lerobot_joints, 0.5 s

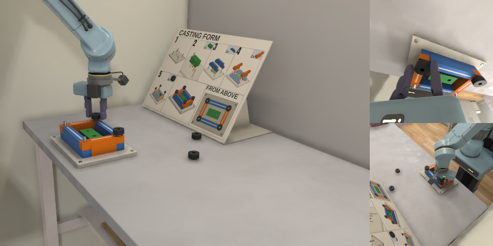R joints -44 39 -40 114 27 47 114, 506 119 70, 1 0 -100, 54 -84 0, 36. Torso joints 500. Camera 87 -837 390, 57 76 -31, 81 -59 4
{"j1.pos": -44.2, "j2.pos": 39.1, "j3.pos": -40.1, "j4.pos": 114.3, "j5.pos": 26.7, "j6.pos": 46.9, "j7.pos": 114.4, "grip.pos": 50, "t1.pos": 500.1}

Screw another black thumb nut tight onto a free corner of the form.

{"j1.pos": -32.5, "j2.pos": 35.5, "j3.pos": -21.5, "j4.pos": 111.7, "j5.pos": 10.2, "j6.pos": 42.2, "j7.pos": 68.1, "grip.pos": 50, "t1.pos": 500.1}
